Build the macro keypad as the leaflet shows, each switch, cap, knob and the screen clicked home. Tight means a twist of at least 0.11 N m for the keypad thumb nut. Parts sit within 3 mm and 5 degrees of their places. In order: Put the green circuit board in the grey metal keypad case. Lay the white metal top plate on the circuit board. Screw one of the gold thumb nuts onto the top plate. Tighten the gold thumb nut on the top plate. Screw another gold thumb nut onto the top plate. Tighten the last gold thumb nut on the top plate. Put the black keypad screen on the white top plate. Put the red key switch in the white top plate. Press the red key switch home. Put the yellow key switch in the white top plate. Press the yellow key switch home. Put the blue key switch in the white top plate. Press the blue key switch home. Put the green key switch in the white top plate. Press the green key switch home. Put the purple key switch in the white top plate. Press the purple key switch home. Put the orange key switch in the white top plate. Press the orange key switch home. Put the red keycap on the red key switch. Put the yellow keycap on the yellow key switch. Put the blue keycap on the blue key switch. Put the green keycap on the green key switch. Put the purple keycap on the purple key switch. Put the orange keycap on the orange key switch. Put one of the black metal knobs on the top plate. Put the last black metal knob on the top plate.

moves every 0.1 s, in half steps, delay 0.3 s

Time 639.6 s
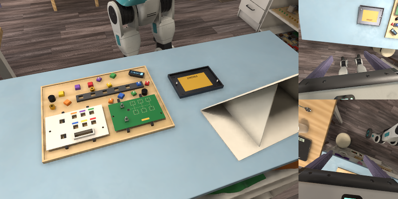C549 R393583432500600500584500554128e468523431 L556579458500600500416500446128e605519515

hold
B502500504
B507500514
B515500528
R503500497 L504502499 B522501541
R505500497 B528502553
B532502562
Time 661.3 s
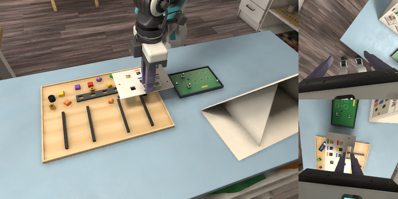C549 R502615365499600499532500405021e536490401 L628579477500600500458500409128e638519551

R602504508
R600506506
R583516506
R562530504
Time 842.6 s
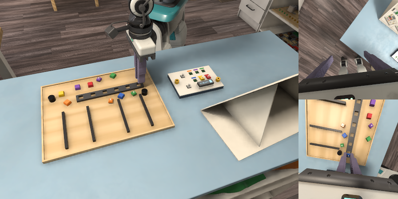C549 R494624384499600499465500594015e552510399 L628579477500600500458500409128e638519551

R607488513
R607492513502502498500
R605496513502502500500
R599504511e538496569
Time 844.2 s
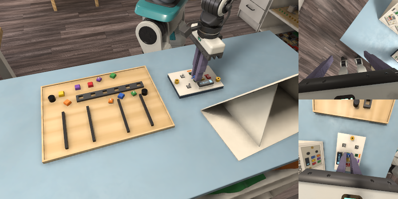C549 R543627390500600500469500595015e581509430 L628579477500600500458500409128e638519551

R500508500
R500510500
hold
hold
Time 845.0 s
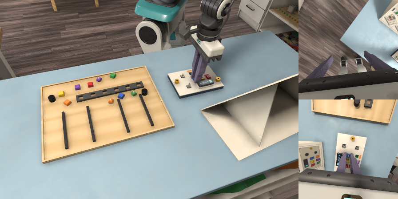C549 R543629389500600500469500595015e581510429 L628579477500600500458500409128e638519551

hold
hold
hold
R500502500
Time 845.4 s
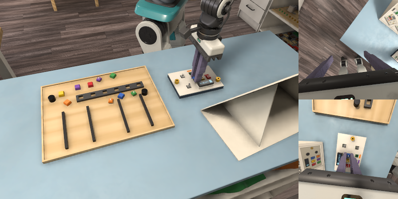C549 R543628389500600500469500595015e581509430 L628579477500600500458500409128e638520551

R500504500
R500508500
R500510500
R500510500
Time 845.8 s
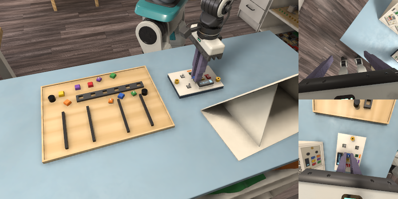C549 R543628389500600500469500595015e581509430 L628579477500600500458500409128e638519551

R500508500
R500506500
hold
hold
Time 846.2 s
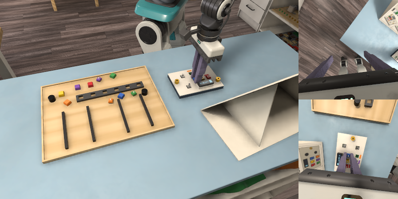C549 R543629389500600500469500595015e581511430 L628579477500600500458500409128e638519551

hold
R498502500500500500510
R498502500500500500505
hold
hold
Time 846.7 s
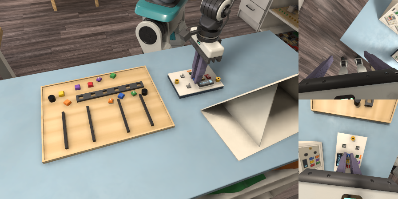C549 R543630389500600500469500595015e581511429 L628579477500600500458500409128e638519551

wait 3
R502498500
R502496500
hold
hold
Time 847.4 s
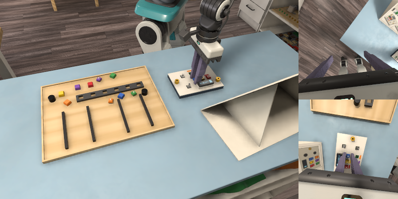C549 R543630389500600500469500595020e581511429 L628579477500600500458500409128e638519551

R500500500500500500497
R500500500500500500496
hold
hold
R500500500500500500497
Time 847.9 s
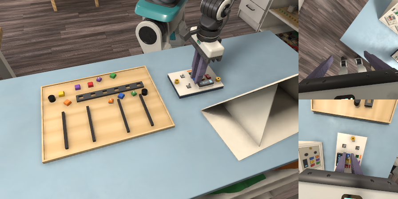C549 R543630389500600500469500595020e581511429 L628579477500600500458500409128e638519551

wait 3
R500500500500500500492
R500500500500500500492
R500500500500500500493
R500502500
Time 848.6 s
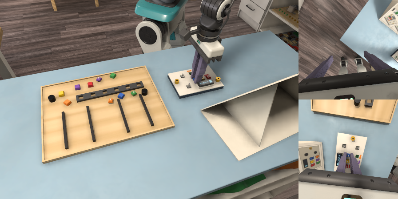C549 R543630389500600500469500595015e581511429 L628579477500600500458500409128e638519551

R500508500
R498512500
R500518500
R500522500
hold
R498518500
R498506500
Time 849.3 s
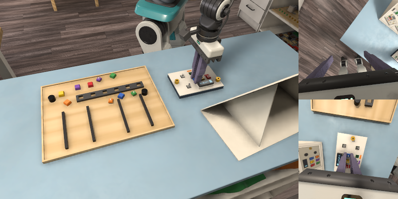C549 R543630389500600499469501595015e581511429 L628579477500600500458500409128e638519551

R500494500
R500490500
hold
hold
